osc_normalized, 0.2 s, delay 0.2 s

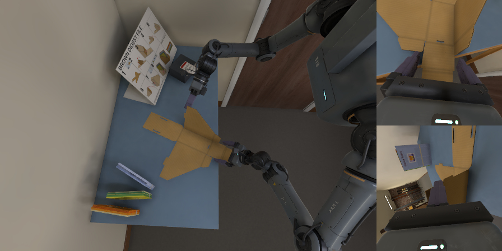R 533 -15 989, 37 76 -54, -15 -52 -84, 0. L 351 151 840, 69 -32 -65, -41 -91 0, 93. Base. Camera 529 421 1828, 0 -38 -93, -100 -5 2

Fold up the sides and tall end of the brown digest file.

[0.158, -0.142, -0.136, -0.005, 0.013, -0.016, 1.00, -0.016, 0.007, 0.023, 0.000, 0.000, 0.000, -0.99, 0.000, 0.000, 0.000]
